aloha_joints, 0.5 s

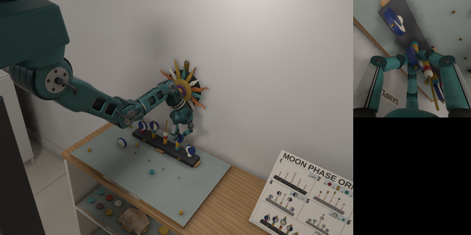R joints 5 40 53 -36 -74 -114, 615 -106 123, 0 0 -100, -41 91 0, 9, tips 0 -10 149, 16 9 152, -8 5 149. Torso joints 803. Base. Camera -302 -552 952, 72 37 -58, 50 -86 8
[0.079, 0.691, 0.925, -0.631, -1.295, -1.993, 0.06, 0.000, -0.010, 0.149, 0.016, 0.009, 0.152, -0.008, 0.005, 0.149, 0.803, 0.000, 0.000, 0.000]

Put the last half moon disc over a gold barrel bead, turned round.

[0.079, 0.687, 0.931, -0.632, -1.294, -1.991, 0.24, 0.000, -0.026, 0.153, 0.022, 0.012, 0.153, -0.023, 0.014, 0.153, 0.803, 0.000, 0.000, 0.000]
